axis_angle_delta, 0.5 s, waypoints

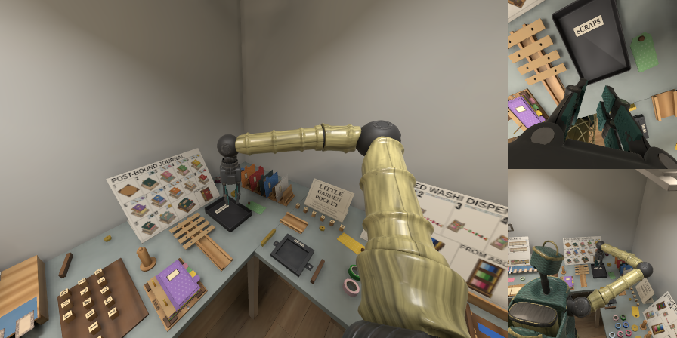R 668 -237 166, -7 5 -100, -32 -95 -2, 29. Base. Head -29 30. Camera 129 -45 635, 76 -42 -50, -49 -87 0

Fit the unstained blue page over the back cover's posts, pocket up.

position: 8.7 -16.1 2.5; rotation: -0.24 0.12 -0.96 22.0
base: 0.0 0.0 0.0
